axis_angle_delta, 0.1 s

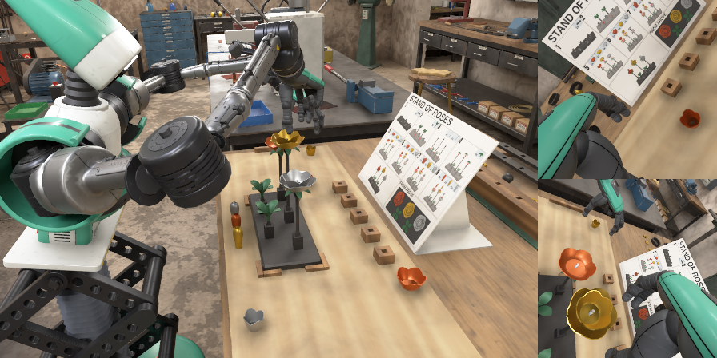R 518 -18 300, 3 -1 -100, 58 82 1, 63, tips 16 8 124, 24 86 126, 6 86 125, -9 41 66, -22 39 59. L 590 320 165, 0 0 -100, -91 41 0, 87, tips 15 4 124, 24 -98 125, 6 -98 125, -10 -40 66, -21 -39 60. Base. Camera 360 -895 598, 9 89 -44, 99 -12 -4

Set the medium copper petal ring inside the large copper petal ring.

right position: 2.8 -3.6 -1.7; rotation: -0.01 0.04 -1.00 6.6; gripper: 6.3; thumb: 0.0 -0.1 0.0; index: 0.0 0.0 0.0; middle: 0.0 0.0 0.0; ring: 0.0 0.0 0.0; little: 0.0 0.0 0.0
left position: 0.0 0.0 0.0; gripper: 8.7; thumb: 0.0 0.0 0.0; index: 0.0 0.0 0.0; middle: 0.0 0.0 0.0; ring: 0.0 0.0 0.0; little: 0.0 0.0 0.0
base: 0.0 0.0 0.0
